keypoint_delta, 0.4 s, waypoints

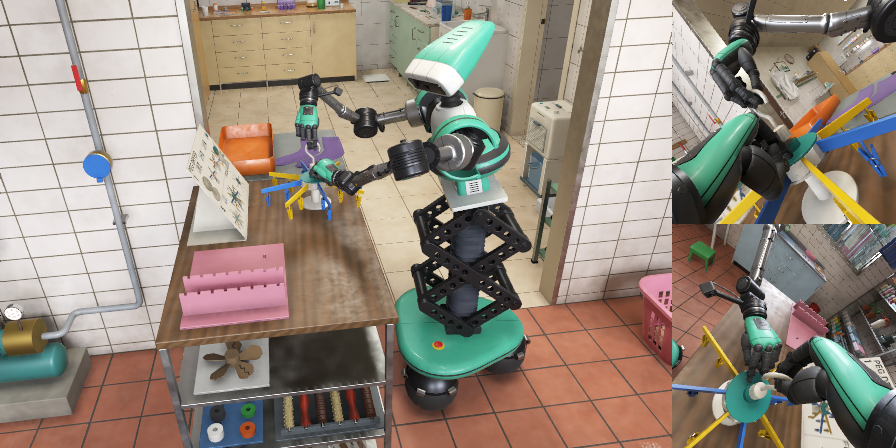R -105 685 1758, -3 100 -6, -4 -6 -100, 0, tips 15 42 124, 23 52 125, 6 50 125, -10 42 59, -21 41 53. L -85 793 1729, -44 69 57, 42 72 -55, 0, tips 21 -44 80, 18 -48 125, 6 -44 74, -10 -40 66, -22 -39 60. Base. Camera 907, -2 49 87, 100 4 0

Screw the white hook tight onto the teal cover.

R500501499501500501493500502t500504499i500499500m500498499r500500501l501500501 L500507500503501499503502499t500500500i502513495m500501500r500500500l500500500 B500500500
